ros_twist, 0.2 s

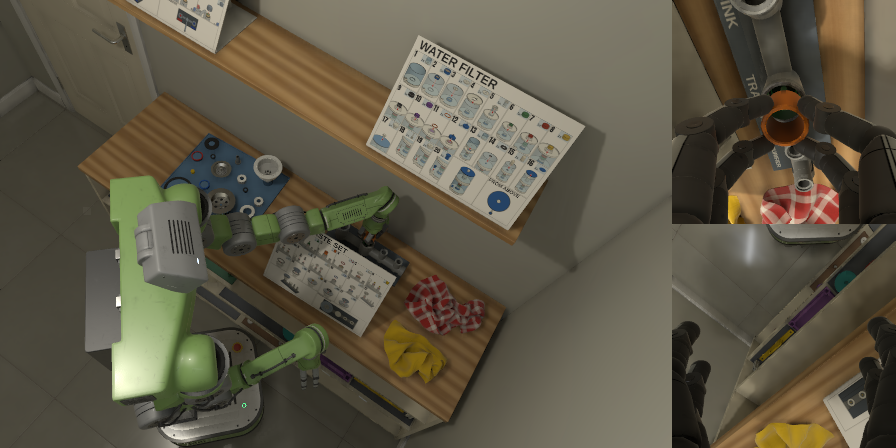R 362 -141 161, 0 0 -100, 0 100 0, 126, tips 18 -74 147, 18 74 147, -18 74 147, -18 -74 147. L 678 270 140, 0 0 -100, 86 51 0, 18, tips 19 18 146, 18 -16 146, -18 -15 146, -18 16 146. Base. Camera 199 -472 1775, 19 43 -88, 97 -20 12

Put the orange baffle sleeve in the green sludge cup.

right_twist: {linear: {x: 0.000, y: 0.000, z: 0.000}, angular: {x: 0.00, y: 0.00, z: 0.00}}
right_gripper: {position: 0.126}
right_thumb: {thumb_x: 0.000, thumb_y: 0.000, thumb_z: 0.000}
right_index: {index_x: 0.000, index_y: 0.000, index_z: 0.000}
right_middle: {middle_x: 0.000, middle_y: 0.000, middle_z: 0.000}
right_ring: {ring_x: 0.000, ring_y: 0.000, ring_z: 0.000}
left_twist: {linear: {x: -0.001, y: -0.007, z: -0.015}, angular: {x: 0.00, y: 0.00, z: 0.00}}
left_gripper: {position: 0.003}
left_thumb: {thumb_x: 0.000, thumb_y: 0.000, thumb_z: 0.000}
left_index: {index_x: 0.000, index_y: 0.000, index_z: 0.000}
left_middle: {middle_x: 0.000, middle_y: 0.000, middle_z: 0.000}
left_ring: {ring_x: 0.000, ring_y: 0.000, ring_z: 0.000}
cmd_vel: {linear: {x: 0.000, y: 0.000}, angular: {z: 0.00}}
